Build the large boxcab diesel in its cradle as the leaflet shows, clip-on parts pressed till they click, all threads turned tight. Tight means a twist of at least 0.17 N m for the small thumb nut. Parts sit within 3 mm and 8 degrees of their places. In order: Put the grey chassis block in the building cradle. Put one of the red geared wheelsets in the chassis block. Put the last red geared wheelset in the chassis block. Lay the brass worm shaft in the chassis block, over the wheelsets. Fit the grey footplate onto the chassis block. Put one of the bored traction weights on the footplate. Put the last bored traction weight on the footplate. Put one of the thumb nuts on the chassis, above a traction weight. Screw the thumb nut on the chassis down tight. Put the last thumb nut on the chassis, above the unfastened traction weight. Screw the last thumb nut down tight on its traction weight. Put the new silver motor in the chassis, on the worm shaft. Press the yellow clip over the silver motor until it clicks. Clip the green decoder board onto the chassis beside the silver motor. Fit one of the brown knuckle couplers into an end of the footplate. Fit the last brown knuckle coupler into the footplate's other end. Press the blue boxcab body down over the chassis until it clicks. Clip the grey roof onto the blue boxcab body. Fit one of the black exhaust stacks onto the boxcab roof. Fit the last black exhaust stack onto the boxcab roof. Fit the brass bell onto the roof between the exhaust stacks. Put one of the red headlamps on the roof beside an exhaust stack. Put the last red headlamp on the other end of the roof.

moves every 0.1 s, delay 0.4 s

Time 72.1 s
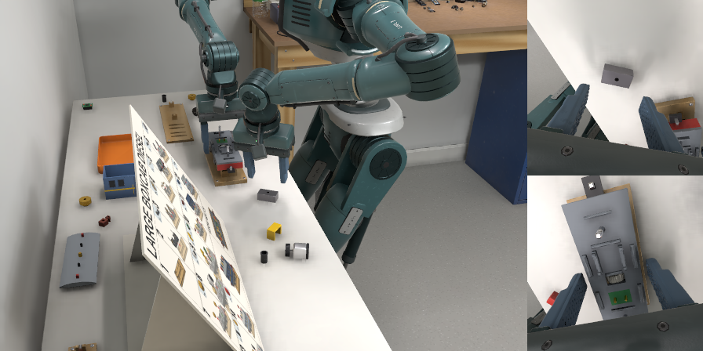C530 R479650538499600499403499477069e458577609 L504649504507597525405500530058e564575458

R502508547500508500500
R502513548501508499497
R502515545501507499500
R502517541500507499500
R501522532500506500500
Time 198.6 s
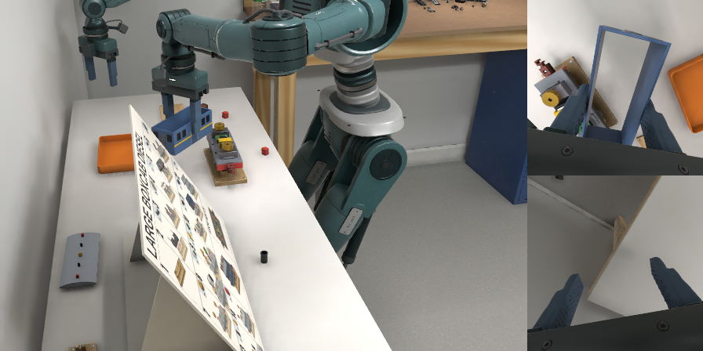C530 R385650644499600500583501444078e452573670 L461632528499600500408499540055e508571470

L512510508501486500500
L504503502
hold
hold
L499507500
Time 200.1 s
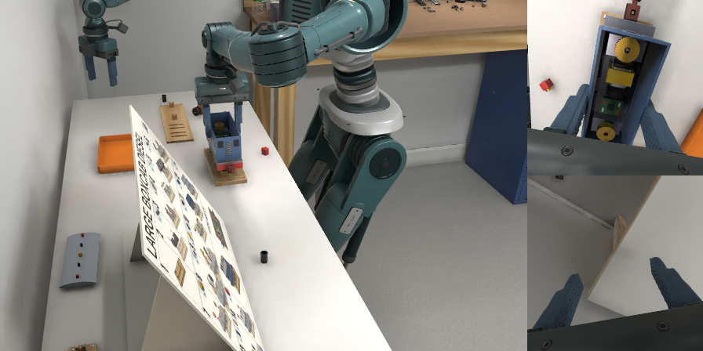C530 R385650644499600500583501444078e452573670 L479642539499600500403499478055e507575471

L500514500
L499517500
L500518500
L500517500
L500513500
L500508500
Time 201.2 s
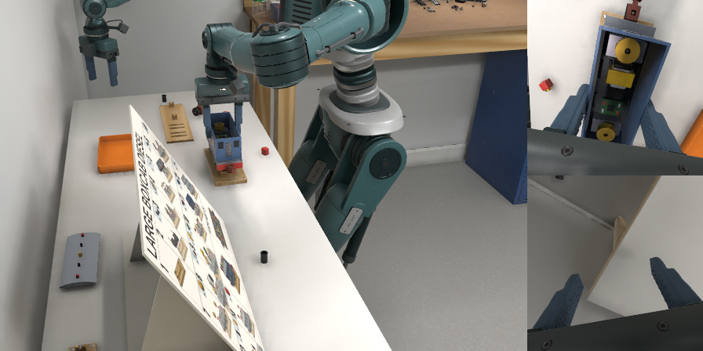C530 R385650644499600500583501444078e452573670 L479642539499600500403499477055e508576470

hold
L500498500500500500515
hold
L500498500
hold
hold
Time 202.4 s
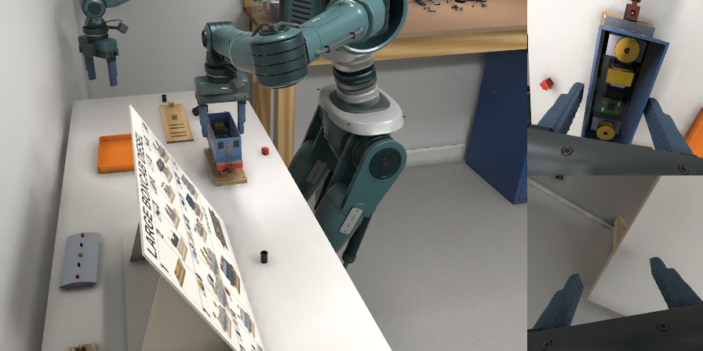C530 R385650644499600500583501444078e452573670 L479641539499600500403499477070e508576470

R536466518500483499500 L483486470500544499479
R536466519500483499500e531488531 L487497475499538499500
R536466519501483499500 L490507481499528500500
R536466518501483499500 L495508490500516500500
R533468517500484500500 L498504497
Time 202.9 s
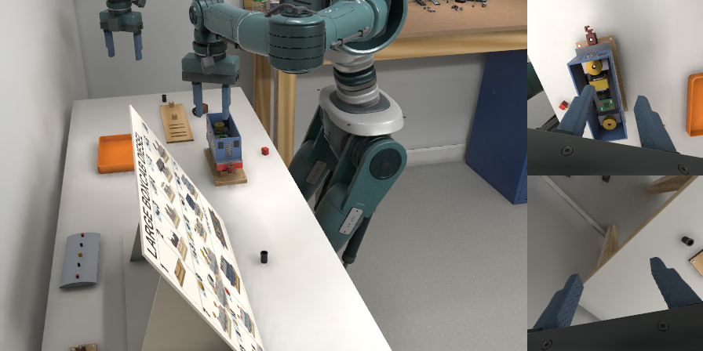C530 R403632654499600500596501471078e466562693 L474626529499600501404499527042e515568466

R520480511500490500500
R507494504
hold
R500500500500500499500 L500500500
hold
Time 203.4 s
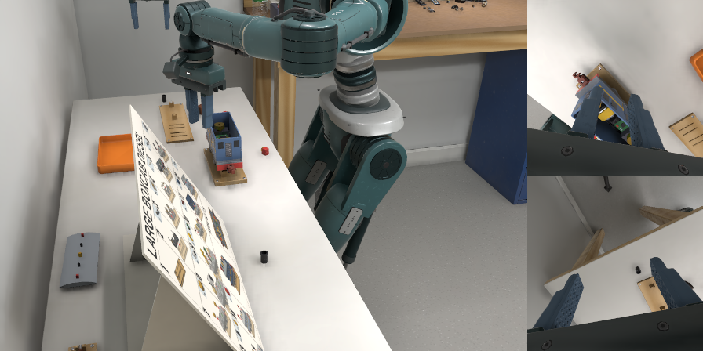C530 R422614663498600501600502502078e483560709 L469627520500600501425500566030e519569464

hold
hold
B500501502
B501504506
B502508513
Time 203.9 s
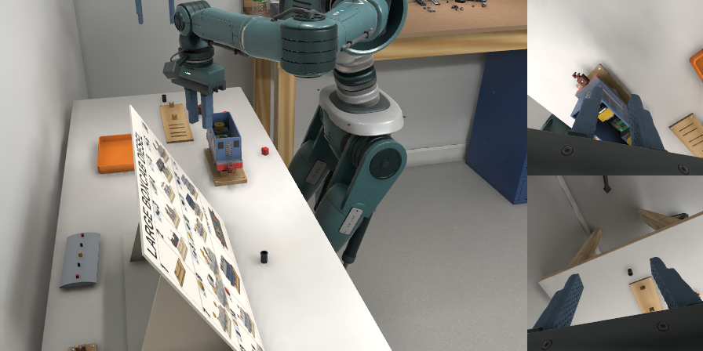C530 R424612664499600501600501505078e484560710 L469627520500600500424500566030e519569464

B503513520
R500500499 B504517526
B505521532
B506524538
B507527543
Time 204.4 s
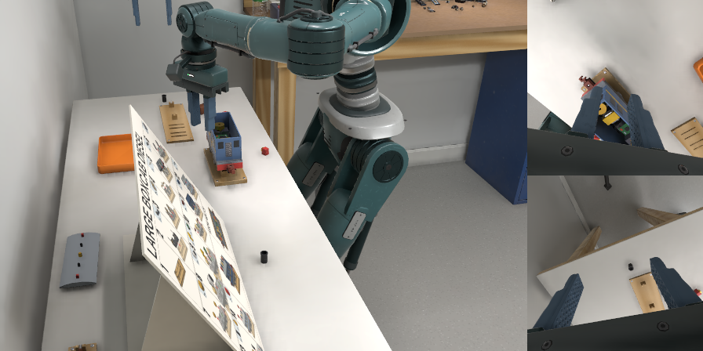C530 R422612659499600501600501508078e482560707 L471627516500600500423500563030e521569462

B507530548
B507532552
B507534554
B508536556
B508537558
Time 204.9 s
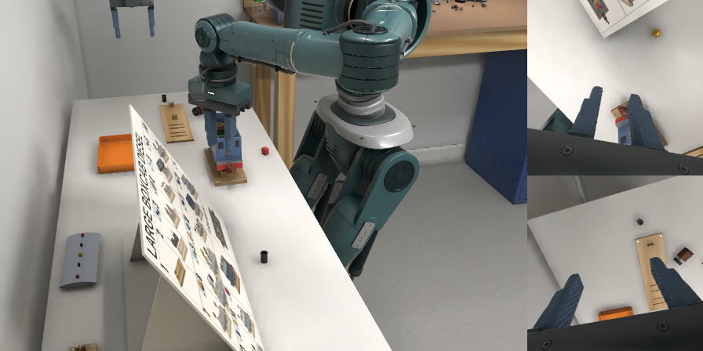C530 R414612626499600500598501522078e468560684 L483627492500600500414500552030e539569447

B508537559
B508538559
B509537559
B508536557
B508534554
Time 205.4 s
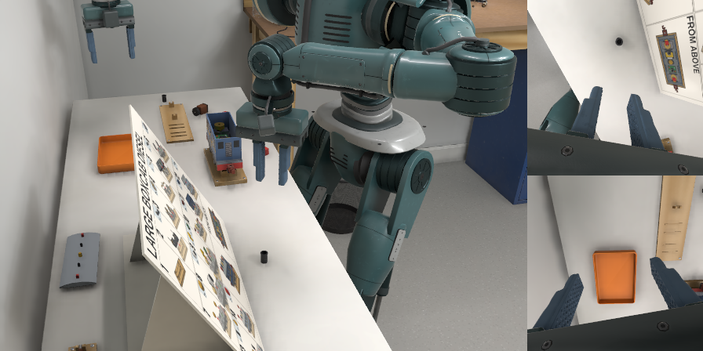C530 R412612575499600500590501543078e452560645 L508627459500600500405500532030e572569428

B507532551
B507530547
B506527542
B506523537
B505520532
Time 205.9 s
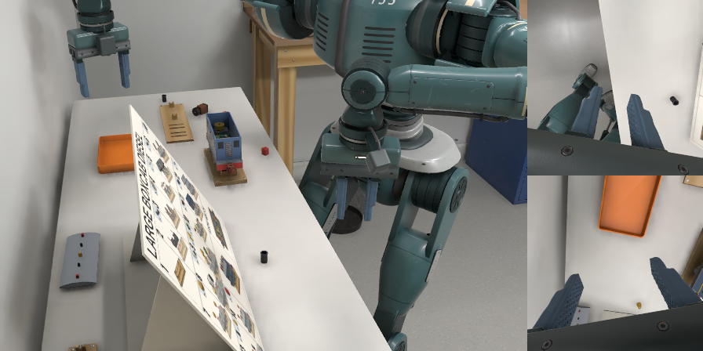C530 R421612525499600500579501561078e444560600 L540627432500600500401500510030e609569415

B504516526
B503512520
B502508513
B501504506
hold
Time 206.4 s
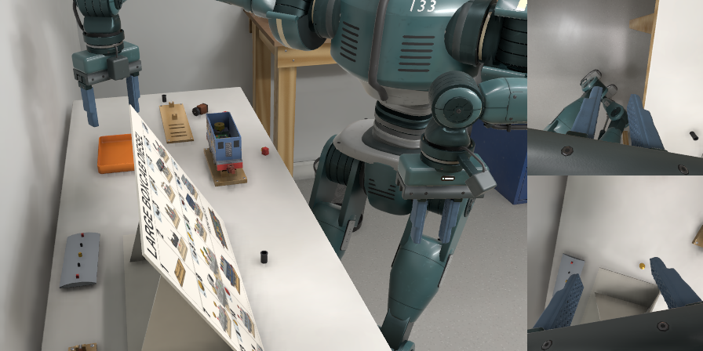C530 R433612492499600500569501572078e445560569 L564627418500600500400500496030e637569412

hold
R492507492500506500500
R486515482500512500500
R486529479500511500500
R487540479500508500500
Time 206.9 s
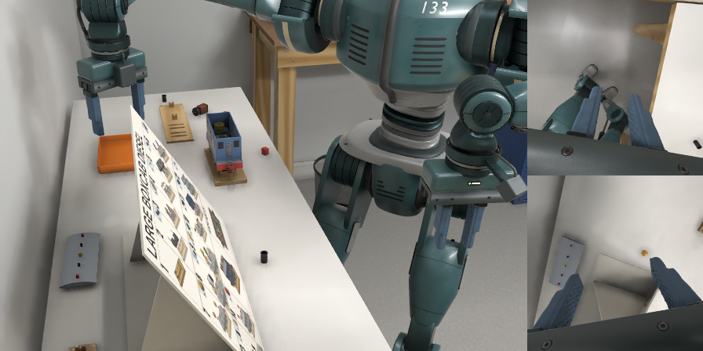C530 R436612486499600500566501575078e446560560 L570627416500600500400500492030e645569412

R487544477500510500500
R488543473500513500500e499506465
R488539468499518501500
R487535464499522501500
R487534463499524500500
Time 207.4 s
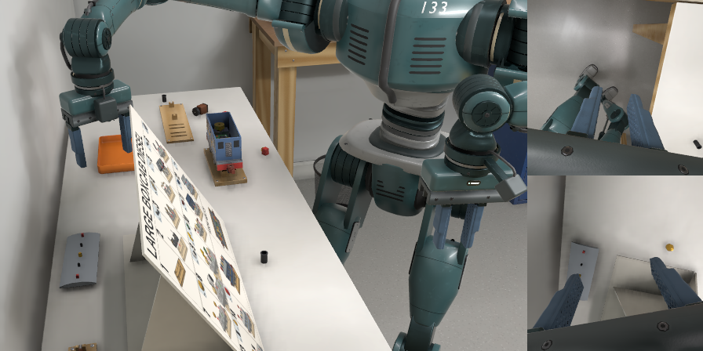C530 R429627476499600500578500562078e444561550 L570627416500600500400500492030e645569412

R488531464499523500500
R493519477500514501500
R498506492499505501500
hold
hold
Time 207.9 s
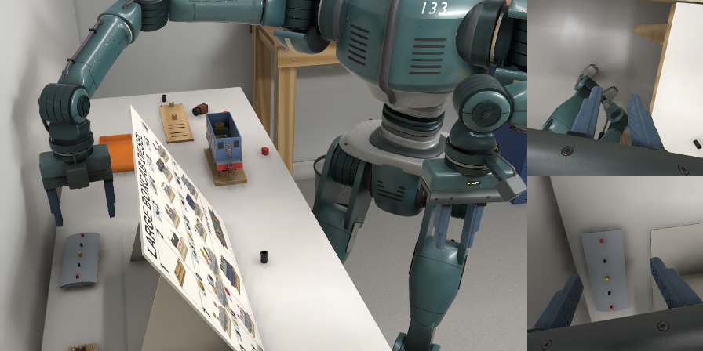C530 R422647457500600500596500528078e445568527 L570627416500600500400500492030e645569412

hold
hold
hold
R500500499
hold
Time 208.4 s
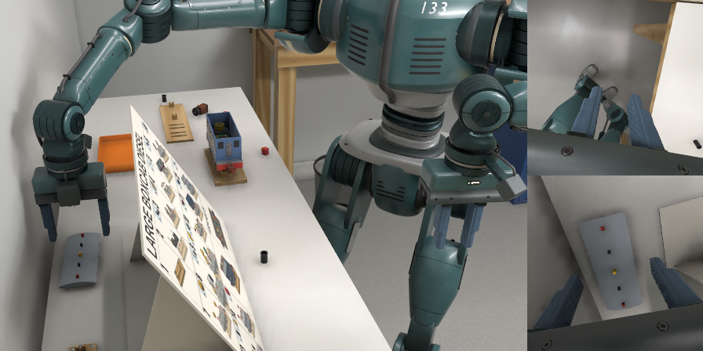C530 R421650454499600499598501520078e447571520 L570627416500600500400500492030e645569412

hold
hold
R500513500
R500526500501500500500
R499527500
R499520500
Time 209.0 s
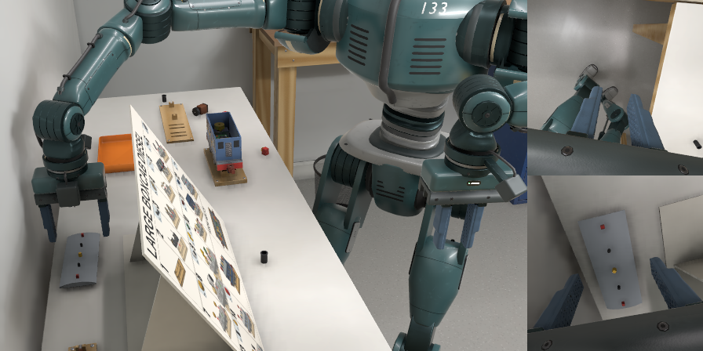C530 R421650453499600499598501520078e447571520 L570627416500600500400500492030e645569412

R500510500
hold
hold
R500500500500500500460
R500500500500500500460
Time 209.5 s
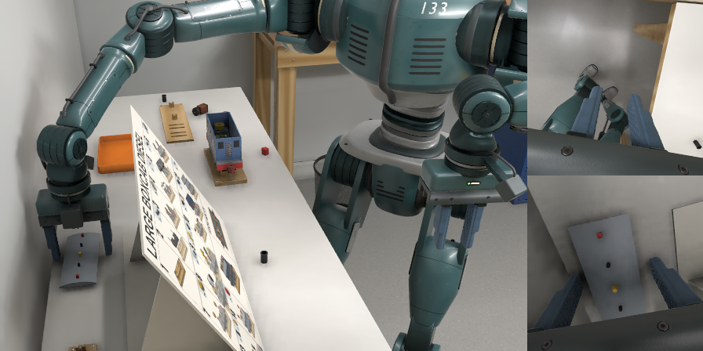C530 R421661453499600500598501520078e448577517 L570627416500600500400500492030e645569412

R500500500500500500460
R500500500500500500460
R500500500500500500460
R500500500500500500490
R500500500500500500490
R500500500500500500490
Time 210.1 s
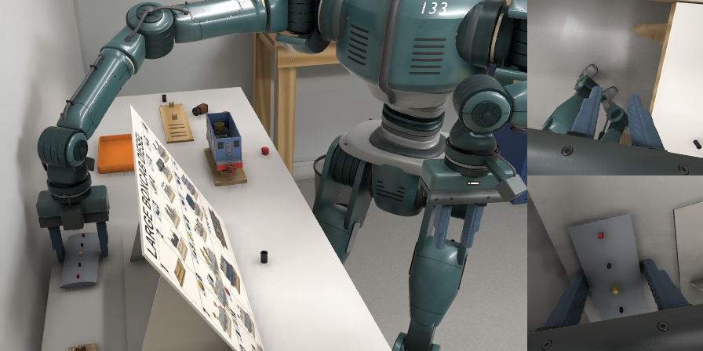C530 R421661453499600500598501520059e448578517 L570627416500600500400500492030e645569412

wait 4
R500487505500499500500e497488508
R499475513e492480518
R498474528500497500500e490480532
R498478542500495499500
R499479548500493499500
R499479548501491500500
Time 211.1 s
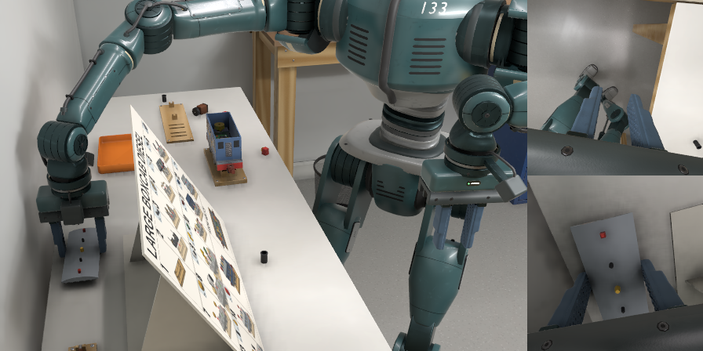C530 R421657455499600500598501521058e448576518 L570627416500600500400500492030e645569412

R501478547501486500500
R503477546500478499500
R506475543500467499500
R510473539501458500500
R514473532501453500500
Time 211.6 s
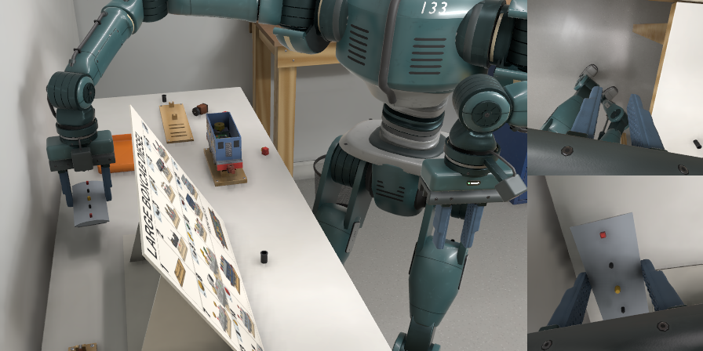C530 R420645478499600500594501534058e443567543 L570627416500600500400500492030e645569412

R517474526501451499500
R520475519501450499500
R524476513500449500500
R527477508500449500500
R527479504501453500500
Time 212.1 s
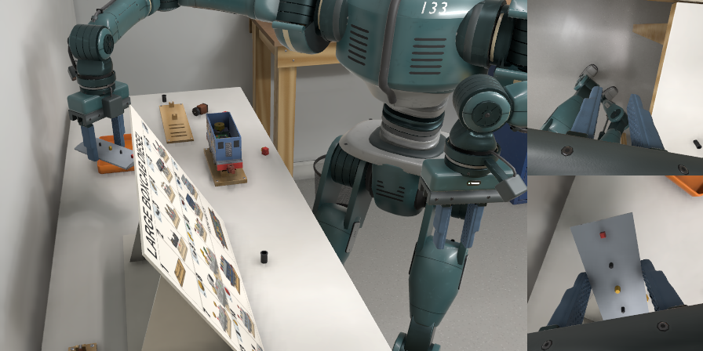C530 R425631499499600500548501588058e447569570 L570627416500600500400500492030e645569412

R517487502501471499500
hold
R500500500500499500500
R500500499
R500500499500500500500
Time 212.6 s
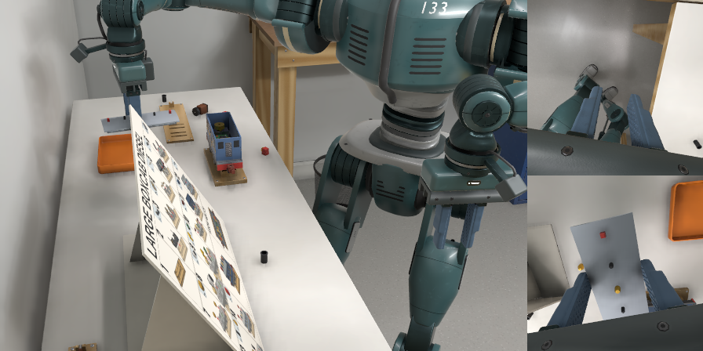C530 R439619505498600499461500592058e451571579 L570627416500600500400500492030e645569412

hold
R500500500 B499500495
B497500484
B496499472
B494499462
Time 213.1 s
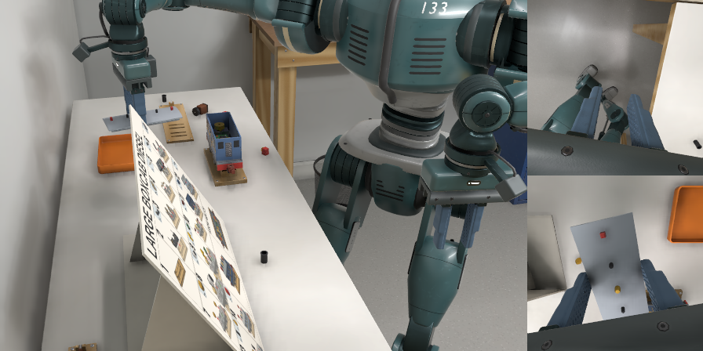C530 R439619505499600500457500591058e451571579 L570627416500600500400500492030e645569412

B492499452
B491499444
B490499437
B489498431
B488498426
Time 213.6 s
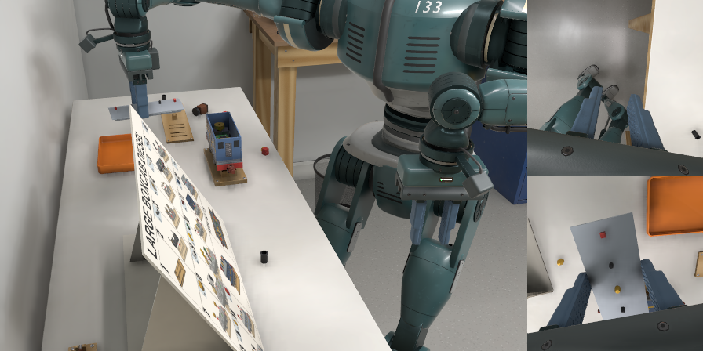C530 R439619520499600500467500594058e456571590 L560627419500600500400500502030e636569409

B488498424
B487499424
B488499426
B488499428
B489498432
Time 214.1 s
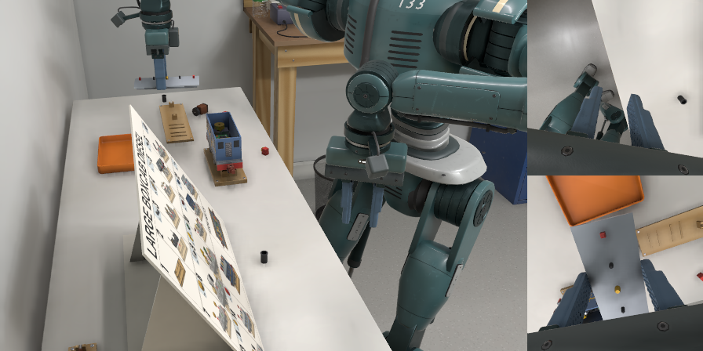C530 R445619562499600500492500600058e479571623 L536627432500600500404500528030e608569402

B490498439
B492499446
B493499455
B494499464
B496499475
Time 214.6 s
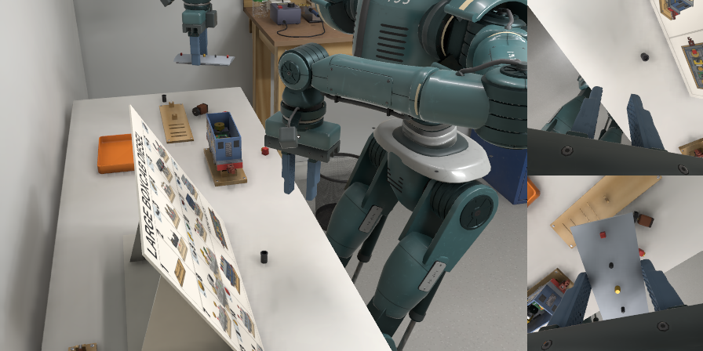C530 R463619602499600500520500598058e514571653 L515627453500600500415500553030e575569404

B498500487
hold
hold
hold
hold
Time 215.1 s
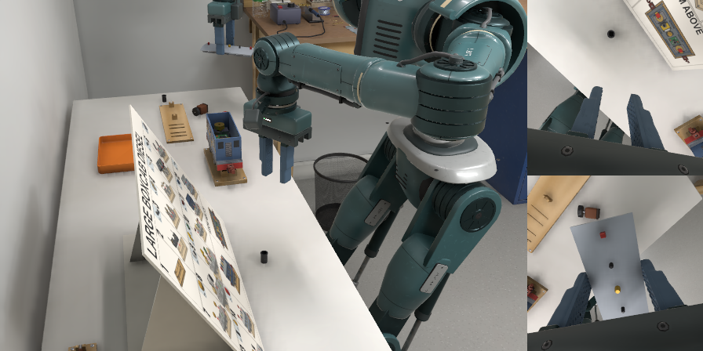C530 R477619621499600500534500594058e537571664 L507627465500600500424500565030e557569409

R503504476500480500500 L497515491500517500500
R505507451500460500500 L494530481500535500500
R506508442500454500500 L492535476500541500500
R507509443499454499500 L492534477500541500500
R507509445499454499500e462487476 L493534479500541501500
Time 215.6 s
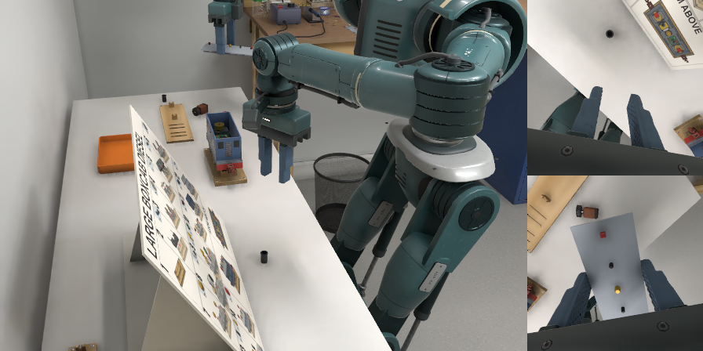C530 R477619619499600501530500595058e537571665 L506628465500600500426499568030e557569409

R506509445499454500500e461486471 L494532480500538501500
R506509444499454500500e461489467 L496519487500524500500
R507509444499454500500e461493461
R506508445499454500500e463495457
R506508445499454500500e466497454
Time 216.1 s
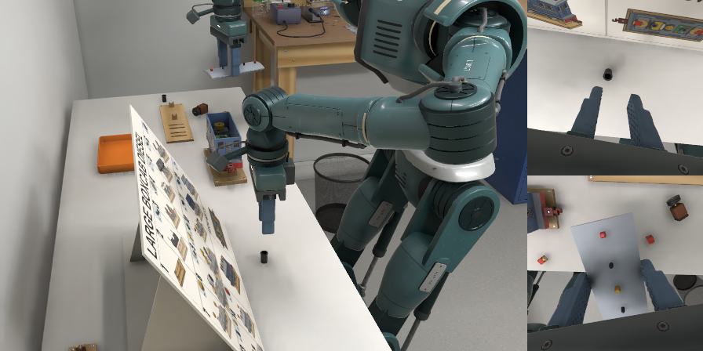C530 R480624588499600500445499583058e519565655 L502647453500600500494500600030e560576408

R506509444499454500500e469501450 L500500500
R506508448499457501500e475502452
R504505469499474501500
R501501491500491500500
hold
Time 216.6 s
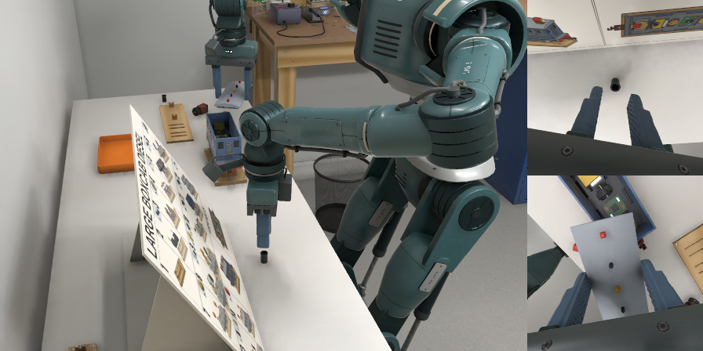C530 R484629557500600500400500509058e498561633 L502650451500600500507500600030e561578408

L500500500
hold
hold
hold
R500500501
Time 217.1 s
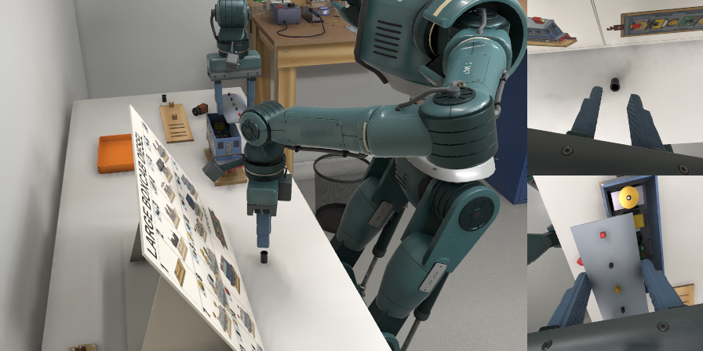C530 R485631545499600500403499476058e491562619 L502650451500600500507500600030e561578408

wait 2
R493503490
R487506480500501500500
R486508478
R489509482
R494509490
R498509497
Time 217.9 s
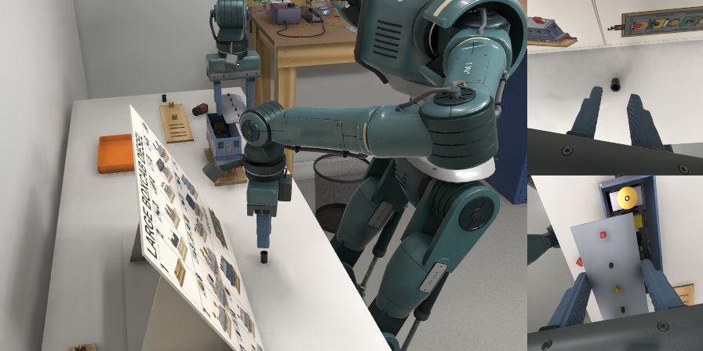C530 R484631544499600500403499476058e490562618 L502650451500600500507500600030e561578408

hold
R500503501
hold
hold
R500505501
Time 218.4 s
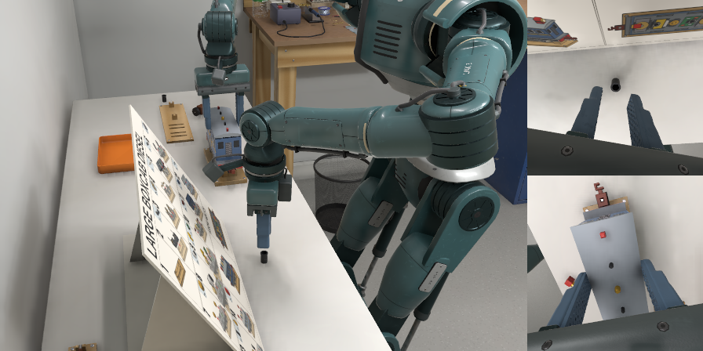C530 R479636536499600500403499477058e488565609 L502650451500600500507500600030e561578408

R500508501
R500511501
R500514501
hold
R501513501 L499501500500501500500
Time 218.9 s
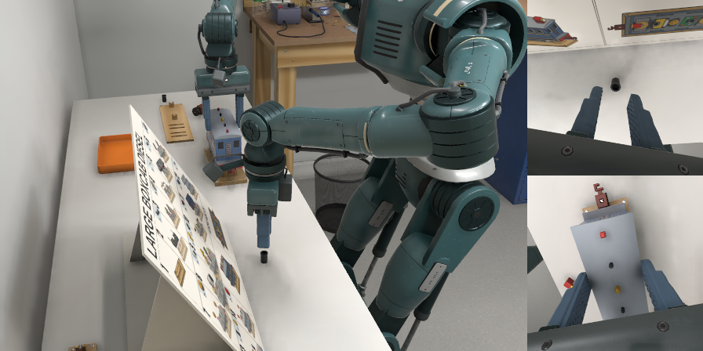C530 R479636536499600499403499477058e488566610 L502650451500600500507500600030e561578408

R501506501
R501499502 L499500500500500500500
R500498501
hold
hold
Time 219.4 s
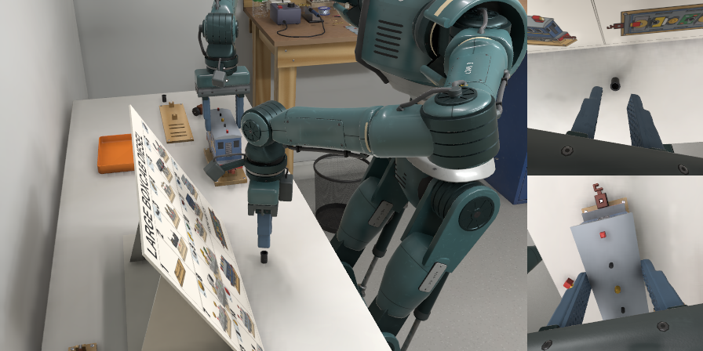C530 R479636536499600499403499477058e487566609 L502650451499600500508500600030e561578408

hold
R500498501
hold
R500500501e500498499
R500504500e500497500
R500508500
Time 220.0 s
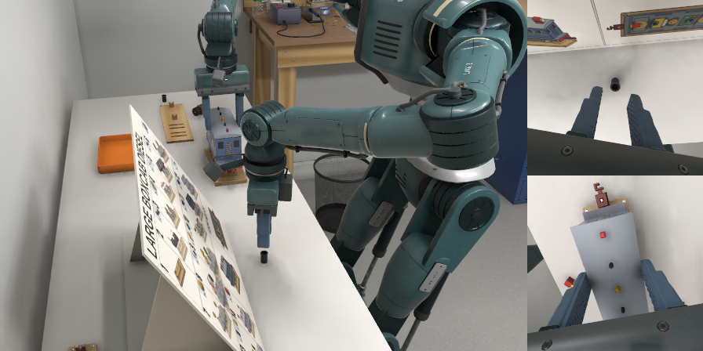C530 R479636536500600500403499477058e488566609 L502650451499600500508500600030e561578408

R500511500
R500514501 L499500500
R500517501
R500518501500500499500
R500516502
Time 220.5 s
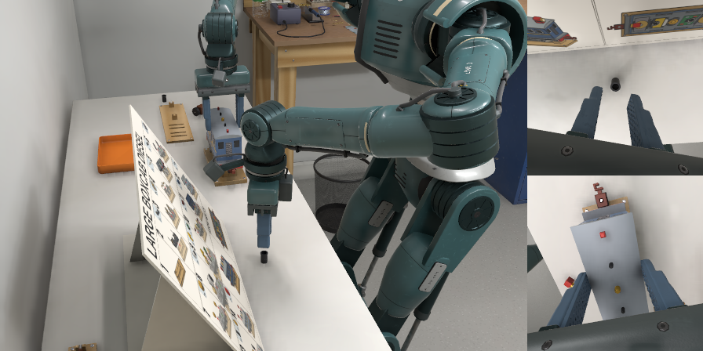C530 R479636536499600499403499477058e488565609 L502650451499600500508500600030e561578408

R500512502
R500507502
R501502501
R501498501
R501497501 L500500500
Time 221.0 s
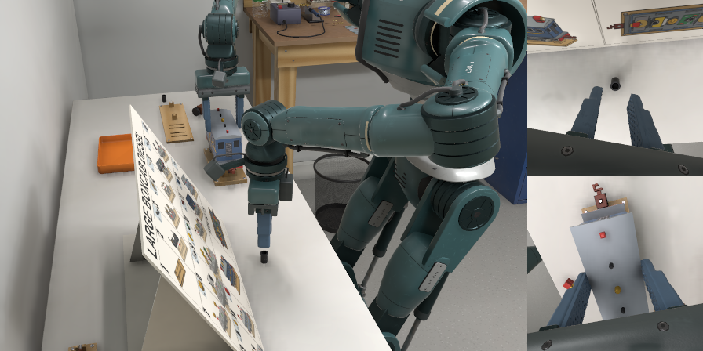C530 R479637536499600499403499477058e488565609 L502650451499600500508500600030e561578408

hold
hold
R500497501501500499514
hold
hold
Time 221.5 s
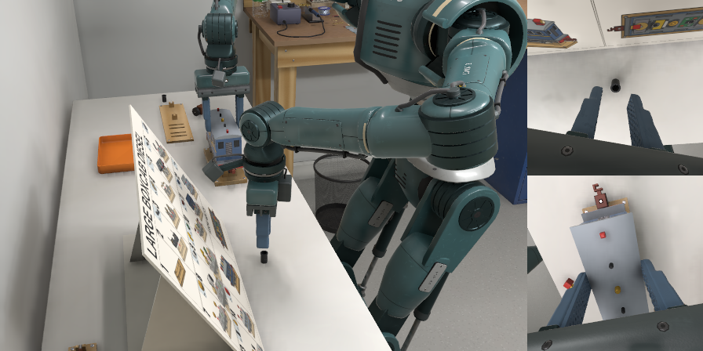C530 R479637536499600499403499477058e488565610 L501650451499600500508500600030e561578408

hold
hold
hold
hold
hold
R497485506500503500500 L500514500
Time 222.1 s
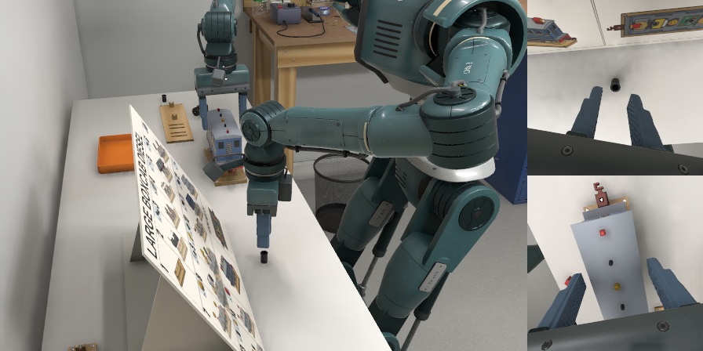C530 R479636536500600499403500477072e488565610 L502650451499600500508500600030e561578408

R493471515500507500495 L500527501
R486478529500515500500 L500526501
R480493542500523500494e514495535 L500519501500500500470e495504503
R477502549500526500500e516500537 L500511501
R476505551500527500495e517504535
R475506551501527500500e518505533
